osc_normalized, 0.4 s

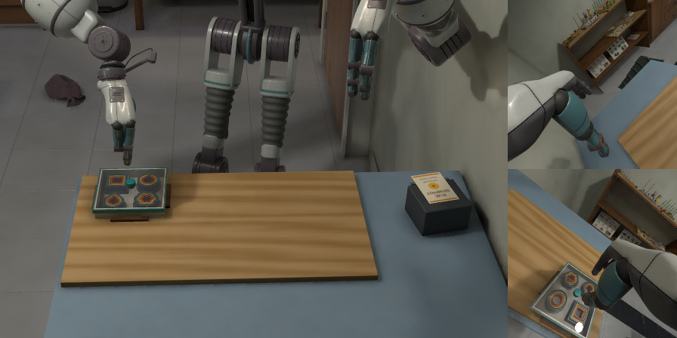R 634 -111 939, 2 1 -100, 92 39 2, 29, tips 21 23 153, 22 92 155, 9 53 89. L 714 441 1281, 0 0 -100, -100 0 0, 119, tips 21 13 152, 30 -130 154, 6 -130 154. Base. Camera 2160 613 2077, -79 -21 -58, -27 96 1

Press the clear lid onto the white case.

[-0.003, -0.002, 0.159, 0.000, 0.000, 0.000, 0.48, 0.000, 0.000, 0.000, 0.000, 0.000, 0.000, 0.000, 0.004, 0.012, 0.000, 0.000, 0.000, 0.000, 0.000, 0.000, -1.00, 0.000, 0.000, 0.000, 0.000, 0.000, 0.000, 0.000, 0.000, 0.000, 0.000, 0.000, 0.000]
